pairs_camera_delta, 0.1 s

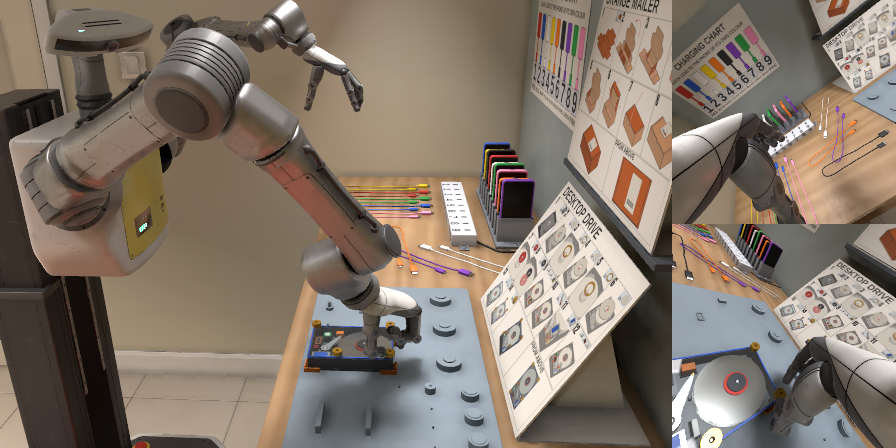R 94 215 1078, 6 91 40, 87 -24 43, 12, tips 16 31 122, 18 71 124, 7 47 80, -11 43 71. L -10 -291 1566, 3 93 38, -100 -1 9, 104, tips 9 10 133, 25 -112 135, 6 -113 135, -11 -113 131. Base. Camera 662, -2 -92 -38

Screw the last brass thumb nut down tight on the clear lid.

R: position x=-2 y=+4 z=-3 rotation rx=-0.2 ry=+0.1 rz=+0.2 grip=+1 thumb thumb_x=+0 thumb_y=+0 thumb_z=+0 index index_x=+0 index_y=-1 index_z=+0 middle middle_x=+0 middle_y=+0 middle_z=+0 ring ring_x=+0 ring_y=+0 ring_z=-1 | L: position x=+0 y=+0 z=+0 rotation rx=+0.0 ry=+0.0 rz=+0.0 | base forward=+0 left=+0 turn_left=+0.0
